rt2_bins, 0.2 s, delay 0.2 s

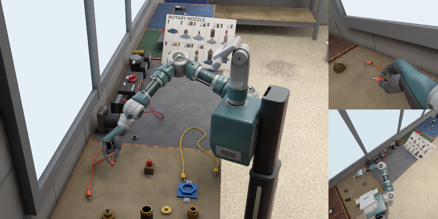R 468 254 81, -35 45 -82, 84 53 -7, 0, tips 16 43 123, 20 64 125, 7 45 63, -10 43 56, -22 42 51. Base. Camera -312 1356 1128, 38 -77 -52, -89 -45 0

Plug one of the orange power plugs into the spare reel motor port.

0 130 87 129 126 135 69 255 128 128 128 128 128 128 128 128 128 128 128 128 128 128 128 128 128 128
